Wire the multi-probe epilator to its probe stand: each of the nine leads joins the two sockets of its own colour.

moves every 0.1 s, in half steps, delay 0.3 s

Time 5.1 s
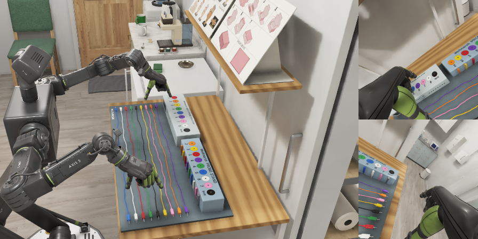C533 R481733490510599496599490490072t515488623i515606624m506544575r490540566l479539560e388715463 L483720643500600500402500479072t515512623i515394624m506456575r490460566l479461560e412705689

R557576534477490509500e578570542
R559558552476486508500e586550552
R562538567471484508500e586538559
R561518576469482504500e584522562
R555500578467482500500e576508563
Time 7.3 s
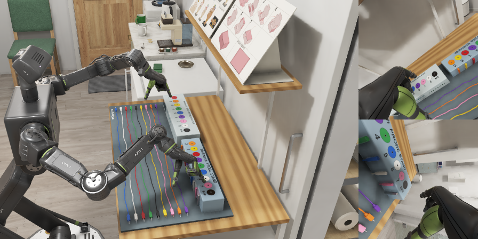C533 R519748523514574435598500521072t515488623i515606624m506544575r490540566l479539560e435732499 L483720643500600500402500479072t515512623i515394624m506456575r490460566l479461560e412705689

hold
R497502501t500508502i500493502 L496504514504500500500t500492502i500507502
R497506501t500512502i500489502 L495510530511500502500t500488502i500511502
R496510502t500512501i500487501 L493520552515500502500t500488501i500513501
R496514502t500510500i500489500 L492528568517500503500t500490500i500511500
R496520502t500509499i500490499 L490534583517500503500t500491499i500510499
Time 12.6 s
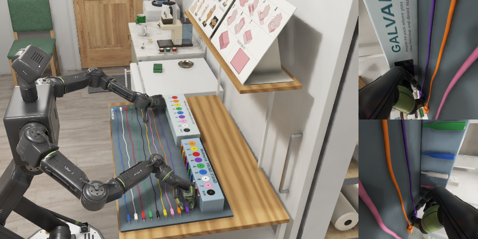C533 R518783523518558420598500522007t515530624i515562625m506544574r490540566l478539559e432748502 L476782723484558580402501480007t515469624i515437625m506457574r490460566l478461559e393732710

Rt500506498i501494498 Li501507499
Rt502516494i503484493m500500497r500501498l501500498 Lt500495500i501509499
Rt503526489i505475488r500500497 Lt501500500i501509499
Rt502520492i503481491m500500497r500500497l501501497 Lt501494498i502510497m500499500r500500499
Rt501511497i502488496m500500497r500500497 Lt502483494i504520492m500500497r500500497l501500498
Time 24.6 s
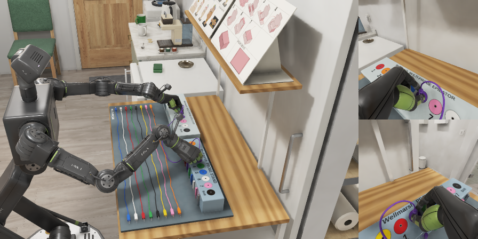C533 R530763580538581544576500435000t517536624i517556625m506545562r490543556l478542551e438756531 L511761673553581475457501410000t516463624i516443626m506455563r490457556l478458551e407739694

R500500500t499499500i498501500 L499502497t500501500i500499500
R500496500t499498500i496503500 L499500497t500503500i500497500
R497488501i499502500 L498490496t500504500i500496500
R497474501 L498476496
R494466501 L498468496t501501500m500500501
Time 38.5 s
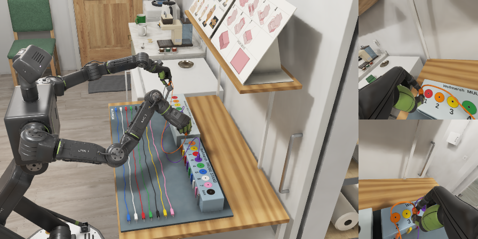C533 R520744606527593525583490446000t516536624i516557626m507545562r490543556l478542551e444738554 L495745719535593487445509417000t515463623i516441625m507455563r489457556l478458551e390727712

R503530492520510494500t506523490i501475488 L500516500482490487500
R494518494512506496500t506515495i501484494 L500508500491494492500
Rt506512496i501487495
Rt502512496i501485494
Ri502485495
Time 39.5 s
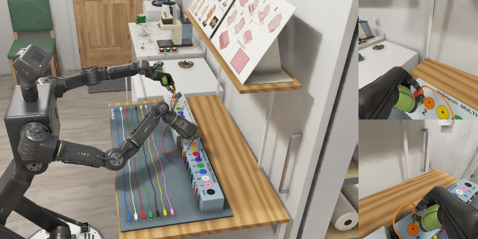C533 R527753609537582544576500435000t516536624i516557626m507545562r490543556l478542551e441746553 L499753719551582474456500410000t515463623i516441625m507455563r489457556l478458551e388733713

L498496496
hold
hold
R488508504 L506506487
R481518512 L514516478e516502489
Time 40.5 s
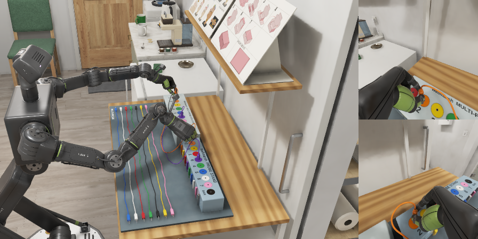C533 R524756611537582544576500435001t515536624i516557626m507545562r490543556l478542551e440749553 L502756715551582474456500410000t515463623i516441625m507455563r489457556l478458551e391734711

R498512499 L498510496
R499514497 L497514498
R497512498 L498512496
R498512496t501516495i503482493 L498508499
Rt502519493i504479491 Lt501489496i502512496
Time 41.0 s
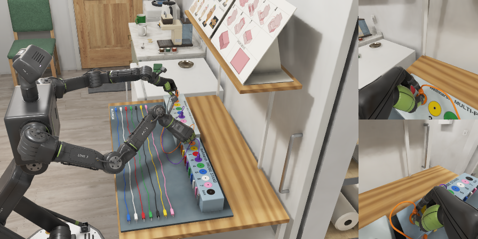C533 R523759612537582544576500435000t516536624i516557626m507545562r490543556l478542551e439751553 L503760714551582474456500410000t516463623i516441625m507455563r489457556l478458551e391735710

R498502499t502521492i504477490 Lt501486495i503515495
Rt503524490i505475488 Lt501483494i503517493
R498502499t503528488i505471486 L499502497t501480492i503521491
R498514499 L498514496t502477490i504523489
R498526499i505471486 L498526496t502476489i505524489
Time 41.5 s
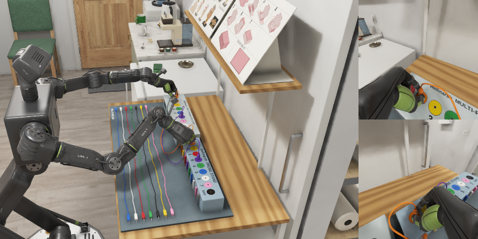C533 R523761612537582544576500435000t515536624i517557626m507545562r490543556l478542551e439752553 L503761714552582474456500410000t516463623i517441625m507455563r489457556l478458551e391736710

R498524499 L498524496
Lt501477490
hold
hold
R498508499 L499506497t500482493i503518493
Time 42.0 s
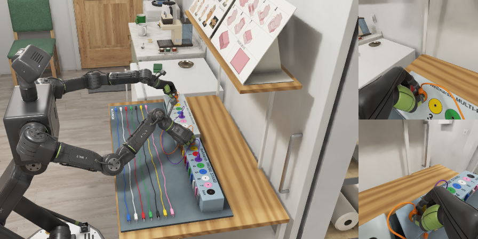C533 R523763612538581544576499435000t515536624i517557626m507545562r490543556l478542551e438753553 L502763714552581474456500410000t517462623i516442625m507455563r489457556l478458551e391737710

R498502499t502521492i503478490m500500502r500499502l500499501e504494498 L499502497t500494498i501506498
Rt501507497i501492496m500499507r500498506l501498505 L498502499t500501500i500499500
R497500498t500498500i499503499m500497509r500499506l500499506 L498500499
R498490499t500496500i498504499m499499508r500498507l501498507 L499488497
R498478499t500496501i498503500m499500506r500499505 L499474497
R497468498m500500502r500499503 L499466494i500501500
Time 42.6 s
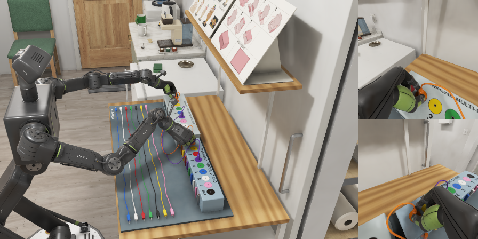C533 R523763612537582544576500435000t515536624i519557626m507545565r490542558l478541552e439753553 L503763714552582474456500410001t517464623i516441625m507455563r489457556l478458551e391737710

R497468498t500499500i499500500m500500501l500500501 L498466496t501497499
R498480496t500501500r500500501 L498476496
Lt500499500m500500502r500501501l500501501
R499498497 Lt499502501i500499500r500501502
Lt499503501m500501507r500502506l501502505
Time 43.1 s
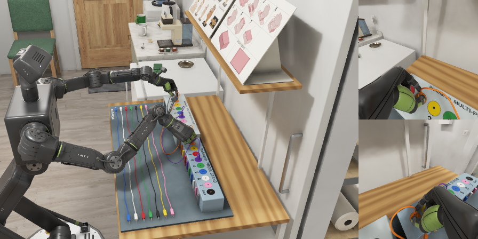C533 R523757613537582544576500435005t515532624i516561625m506543574r490540566l479539560e440750553 L503757714552582474456500410001t517464623i516441625m507455563r489457556l478458551e392735710

Lt499503501m500501504r500501504l501501504
Lt499502501m500502505r500501507l501501506
Rt500505500i500496500 Lt499497501i500503501m499500506r500501506l501501505
Lt499495500
Rt500505500i501495500 Lt499494500i500505500
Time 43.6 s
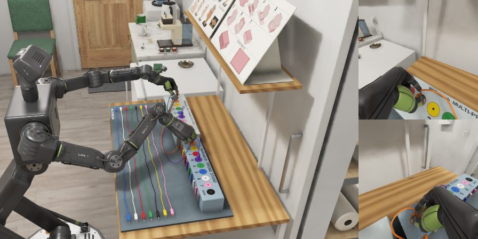C533 R523757612537582544576500435004t515533624i516561625m506543574r490540566l479539560e440750553 L503757714551582474456500410003t516466624i516440625m507457568r490459561l478460555e392735710

Rt500505500i501495500 L498498499t500494500i501507500
Rt500505500i501495500 Lt500495500i501507499
Rt500502499i500498499 Lt500495498r500500499
Rt500508498i501492498m500500498r500500498l500501498 Lt500492497i501509497m500500497r500500497l500500498
Rm500500497r500500497l501500497 Ll500500497
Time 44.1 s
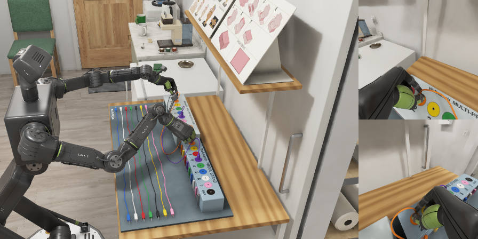C533 R523757612537582544576500435000t515539625i516556626m506543574r490540566l479539560e440750553 L503757714551582474456500410000t515461625i516444627m506456574r490460566l479461560e392735710

R497506498m500500497r500500497l501500497 L498506496m500500497r500500497
R497520498m500500497r500500497l500500497 L498520496m500500497r500500497l501499498
R499522497m500500497 L498520496
R499512497r500501498l500501498 L498512499t500492498m500500497r500499498l500499498
R500508500 L501508498
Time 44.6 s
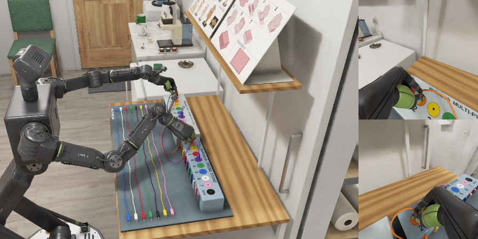C533 R523757612538582544576500435000t515540625i516555626m506543571r490540563l479539557e440750553 L503757714552582474456500410000t515461625i516445626m506456571r490460563l479461557e392735710

hold
hold
R500506500m500501499r500501499 L499506497r500499499
R500504500t499504498i500496498m500501501r500500501l500500501 L499504497t500496498i501505498m500500501r500500501l501500501
Rt499497499i500502499m500500504r500499503l500500503 Lt499503499i500498499m500501503r500500502l500500502
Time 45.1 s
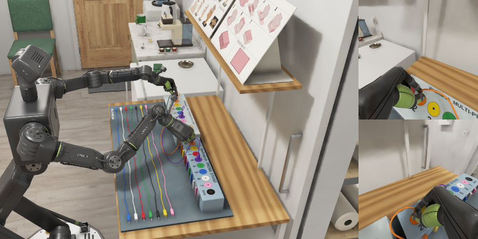C533 R523758612538582544576500435000t516540625i516555626m506543568r490541561l479540554e440750553 L503757714552581474456500410000t516461625i516445626m506456567r490459561l478460555e392735710

R499502497499500502500t499492499i499507499m500500502r500498504l500500503 L499502497t499507499i499493499m500502504r500500504l500500503
R494492491496498502500t499491500i499507500m500500502l500500503 L494496498503502502500t499507500i499492500m500501504
R486474484494496501500t499493500i499507500m500500502r500500502 L488486500505504503500t499507500i499492500r500500502l500500502e497488505
R478452474487492501500t500497500i500503500m500499503 L483468504512508507500t499503500i499497500m500499502r500500502e498476506
R473440464480488506500i500501500m500500502r500501502l500499501 L478456505518512513500t500501500i500499500e502470504
R469444445474486507500t500501500 L473450505523516517500t500499500m500499501r500501501l501501501
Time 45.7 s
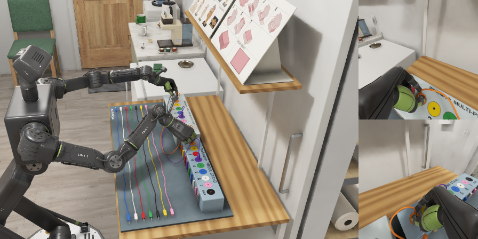C533 R523758612536583543577500436004t515533624i516561625m506544571r490540564l478540558e440750553 L503758714551582475455500411003t515467624i516440625m506458572r490459564l478460557e392735710

R465454428470482507500m500500501 L470450507524518518500
R465472416469482509500i500499500 L462458507526518519500i500501500
R467482410469482509500e505488432 L455466504526518519500
R468492409469482509500e501490427 L448476500525518521500
R469496407470482510500 L443484500525518521500
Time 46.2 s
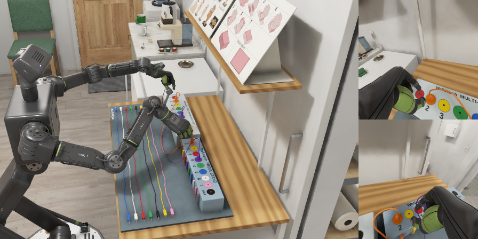C533 R516746600528591529584491446008t515531624i516563626m506544574r490540566l478539559e443745545 L496748716538591484445508417008t515469624i516436625m506457574r490460566l479461559e391728712

R472500409471482508500 L443492497526518519500
R475504408470484507500 L443498497524516518500
R479506406469484509500 L444504498523516519500
R482508406469482509500 L446510499525518521500
R485512408470482510500 L448518500526518519500
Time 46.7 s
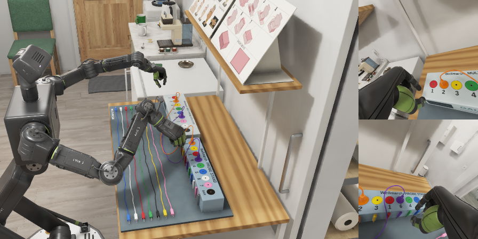C533 R507744575518598506592485464007t515531624i516563626m506543574r490541566l478539559e442743526 L482743718519598502429515431007t515469624i516437625m506456574r490460566l479461559e384723717

R488516407471482508500e472490428 L450526504526518519500e470496514
R493520406470482507500 L459536505525518521500
R495522407470484507500 L466542505523518519500
R498528409469484509500 L475552503523518519500
R500536415469482509500 L483554501526516519500
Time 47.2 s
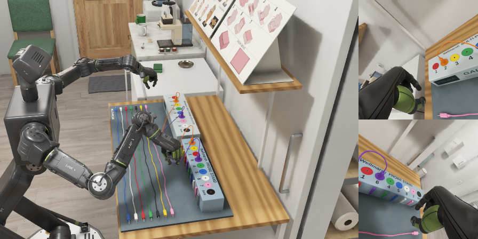C533 R502748546512597477598485487007t515531624i516563626m506543574r490541566l478539559e434741502 L466749720502596526416516449007t515469624i516437625m506456574r490460566l479461559e374723722

R499552423470482507500 L491558499526516519500
R497566437470482507500 L496558495524518518500
R496570465470482507500 L499552494523518519500
R498566489470484507500 L500542496524518518500
R499554502475486506500 L499534497521514516500
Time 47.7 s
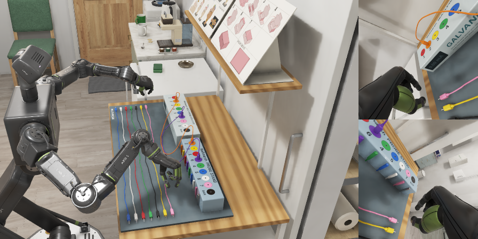C533 R502757524511588454599490505007t515531624i516563626m506543574r490541566l478539559e426741490 L461761721492588546407510464007t515469624i516437625m506456574r490460566l479461559e373726722

R498538503481490504500 L498524499516510512500
R496518502489494502500 L497510498510506506500
hold
hold
L497498501
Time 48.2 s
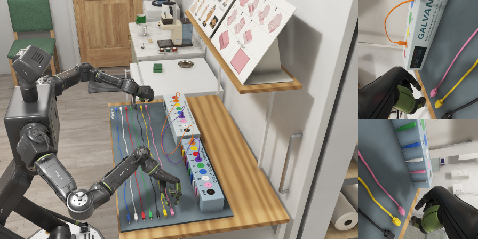C533 R502772519514575435598500520007t515531624i516563626m506543574r490541566l478539559e422745488 L461772721487576564402500479007t515469624i516437625m506456574r490460566l479461559e376729720

R500498500
hold
L499500502
L498500503
hold
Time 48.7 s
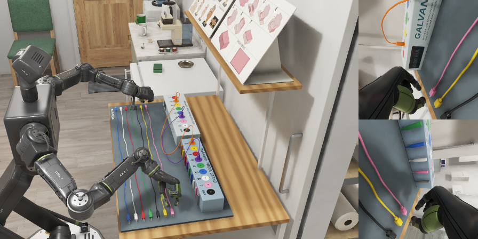C533 R502773519514574434598500521007t515531624i516563626m506543574r490541566l478539559e422745488 L461773721487574566402500480007t515469624i516437625m506456574r490460566l479461559e376730720

hold
hold
R496514502488500497500 L499514497512500503500
R495530504473500495500e508512517 L500528493527500505500e528512485
R497538505468500494500e510516521 L499536490530500505500
R498534503474502493500 L500530493526498504500
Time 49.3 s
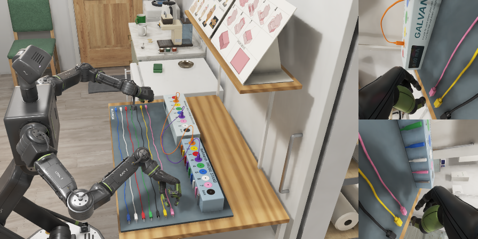C533 R502773519514574434598500521007t515531624i516563626m506543574r490541566l478539559e422745488 L461773721487574566402500480007t515469624i516437625m506456574r490460566l479461559e376730720

R501522503485502498500 L502520497517498503500
R506508502 L507508500
R504506500 L503508502500500500500
R500512500 L500512500
L498508499
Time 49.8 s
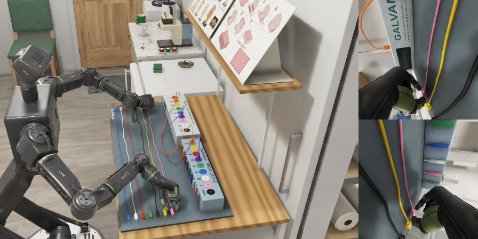C533 R502781520516558420598500520006t514531624i516563626m506543574r490541566l478539559e424749493 L462780720483558580402500479007t515469624i516437625m506456574r490460566l479461559e383734716

L498504499
Rt502499500
Li500499500
Rt501504500i500495500 Lt501495500i501504500
L498502499
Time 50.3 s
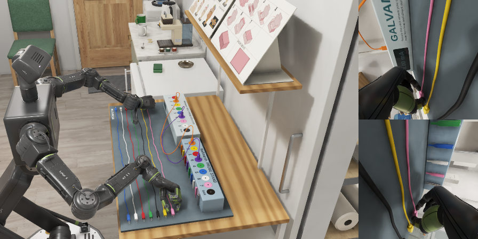C533 R503783520516557420598501520006t514532624i516563626m506543574r490541566l478539559e424750494 L462782721483557580402500479007t514469624i515438625m506456574r490460566l479461559e384735715

Rt500504500i500494500 L497500501t501494500
Rt500504500i501492499 L496500500t500494500i500506500
Rt500499500i501492499 Lt500495500i501506500
Rt501509497i502487496m500500499r500500499 Lt501495498i501506498
Rt502520492i504478490m500500497r500500497l501500497 L494498501t502485494i503516493m500500498r500500498l500500498
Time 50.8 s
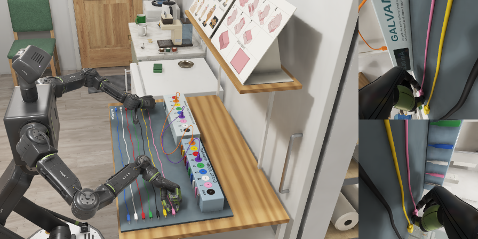C533 R503783520516557420598500520002t515535624i515560627m506543574r490541566l478539559e424750494 L463782721483557580402500479002t515465625i516439626m506456574r490460566l479461559e384735715

R497492498504502498500t504529487i506471485 L494486501497498498500t503475489i505526488m500500497r500500497
R496480500508504498500i506472486m500500497r500500497 L497470501493494493500t503473488i505528487m500500497r500500497l501500497
R497464498517508496500t503524490i505476489m500500497r499500497l501501498 L499444502488488485500t502480492i503520491m500500497r500500497
R498452496523510493500t502516495i503483494m500500497l501501498 L500428500484484480500t502488496i502512496m500500497r500500497l501499498e495470508
R498446496529512492500t502512496i502487495m500500497r500500497l500500498 L505420489481482478500m500500497r500500497l500500498e506472502
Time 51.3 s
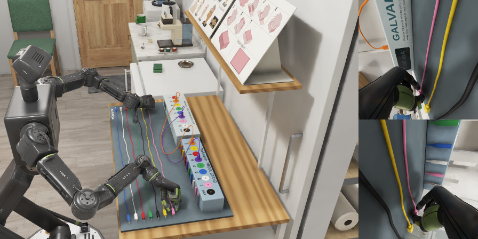C533 R503782520516559421598499519000t515536624i516557626m506543572r491540564l479539557e424750493 L462780721483559579402501478000t515462624i516442625m506456572r490460564l479461557e383734716

R499444497531514491500m500500497l500500498 L511422476481480478500m500500497r500500497l500500498e515480495
R502446497529514492500t502513496m500500497r500501497l500500498 L519430462479482477500t501488496i502513495m500500497l500500498e531486484
R504446498529514492500m500500497l500501498 L526438452480480475500m500500497r500499497l500499498e536490480
R504446500530514493500 L527444446480480475500e546490472
R508446503531514491500m500501497r500501498l500501499 L527448442479480477500m500500497l500499499e544492471
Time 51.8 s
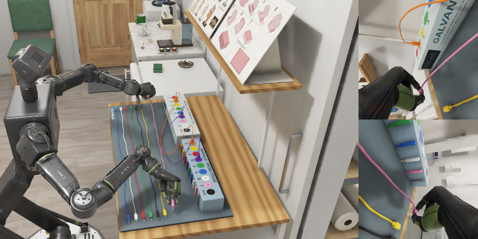C533 R503769520512577437599489506000t515536624i516557626m506544567r490541559l479540553e424746491 L465761716485576564409515460000t515463624i516441626m506456567r490460559l479461554e385728716

R510448504530514490500 L527450442480480475500e547490466
R511450505529514492500 L530456441480480475500m500499498r500499499l500499499
R513450506529512492500r499501499l500501499 L533458440480480475500
R514452509529512492500 L535462441479482477500
R520454510530514493500 L539466439480482475500t502488496r499498499
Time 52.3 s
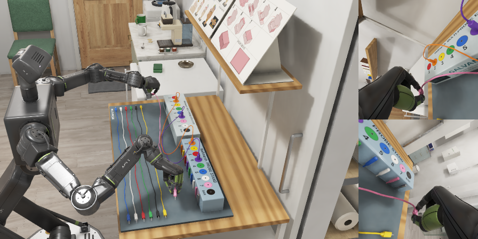C533 R506755522511591460598483489001t515535624i516557626m506545563r490542557l478541552e427743492 L474748700494589545424525440000t515463624i516441625m506455563r490459557l478459552e397725708

R524458511531514491500 L540472440480480475500
R527466513530514490500 L544476442480480475500
R535470513529514492500 L545478443480482475500e541490446
R538480515529514492500 L548484443480482475500
R540488516530514490500 L550486447478480474500t501487495i502514495
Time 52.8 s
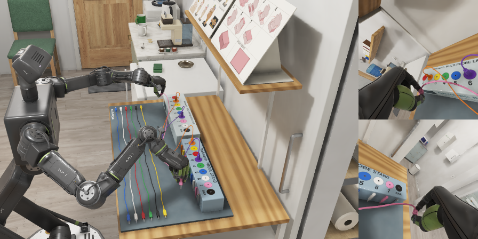C533 R512746525514597483594481473001t515535624i516557626m506545563r489543556l478542551e430741496 L484741684507595529440527424000t515463624i516441625m506455563r490457556l478458551e407725697

R541494514530512490500 L554488449477480476500
R541500514529512492500e512500522 L558490456480482475500
R541506514529514492500 L563492471480482475500t502484494i503517494
R539510513530514490500 L567500488478480474500t503481493i504519492
R535518513530514490500 L558522501478480474500t503478491i504522490
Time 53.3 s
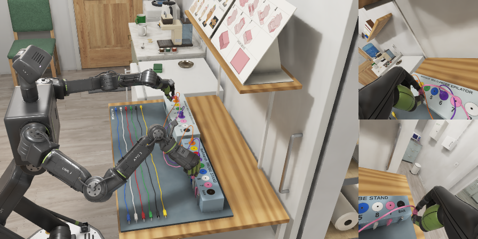C533 R525743530521597510588486455001t515535624i516557626m506545563r489543556l478542551e435740504 L502737668526596512463521409000t515463624i516441625m506455563r490457556l478458551e419723678

R530526509530514490500 L543546511478482474500t503476490i503524489
R520530506530514490500 L520558510481482474500t505473488i502526487
R511530502529514492500 L501556506480482475500t506477490i501523489e489548514
R504524500525512494500 L493544503482484479500t504485495i501515494e491536514
R502516501518508495500 L491530504486486484500t503488496i501512496
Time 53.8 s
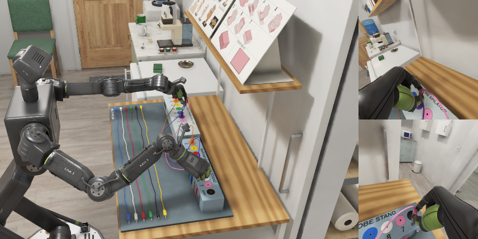C533 R535749533531589533580494441001t515535624i516557626m506545563r489543556l478542551e436745508 L516745666547588500484509402000t513462624i518442625m506455563r490457556l478458551e421728670

R499508502510504495500 L494516501492492490500i502512496
R497500501504502498500 L496504502t503487496
hold
R496496502 L496498502
hold
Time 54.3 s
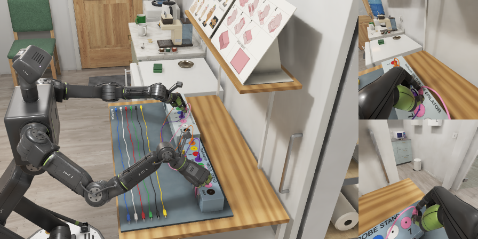C533 R536753533537582544576500435001t515535624i516557626m506545563r489543556l478542551e433750508 L516752666558582497494500400000t514463624i516441625m506455563r490457556l478458551e419734673

hold
R498498503
R496496507 L496496502
R496496507t503514495i502488495
hold
L496498502
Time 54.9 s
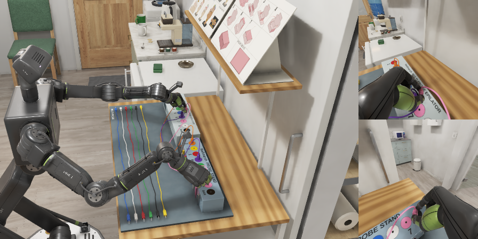C533 R536753533537582544576500435001t515535624i516557626m506545563r489543556l478542551e434750508 L516752666557582497494500400000t514463624i517441626m506455563r490457556l478458551e419734673

hold
R498498503
R501504513 L504500490
R505512527 L510504480
R508514529 L509512475
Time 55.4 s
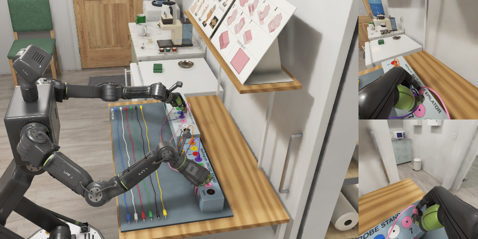C533 R536753534537582544576500435000t516536624i516558626m506545563r489543556l478542551e434750508 L516752667557582497494500400000t514463624i517441626m506455563r490457556l478458551e419734673

R506512525 L502520478
R501506517 L490520486
R498506511 L479514496
R497508505 L473508505
R498510503 L474502507
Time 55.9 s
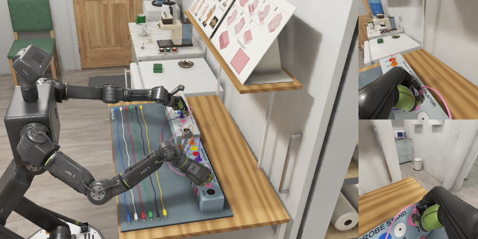C533 R538756539537582544576500435000t516536624i516558626m506545563r489543556l478542551e435751512 L518755662557582497494500400000t514463624i517441626m506455563r490457556l478458551e421735668

R497512501 L481500507
R497512501 L491500504
R497506501 L496504502
L496508502
Rt501515495i503483495 L496512502
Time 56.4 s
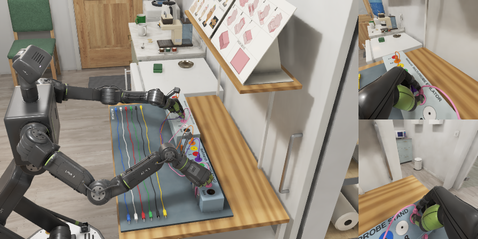C533 R538760540537582544576500435000t516536624i516558626m506545563r489543556l478542551e434753512 L513758662557582497494500400000t514463624i517441626m506455563r490457556l478458551e418739672

Rt501518493i503480493 L498514503
Rt501521492i504478491 L499512502t503484494i502516494
Rt502523491i505475489 Lt502481493i502519493
Rt503526489i505473487 L498506503t502479492i503521491
Rt503527488i505472487 Lt503476490i504524489
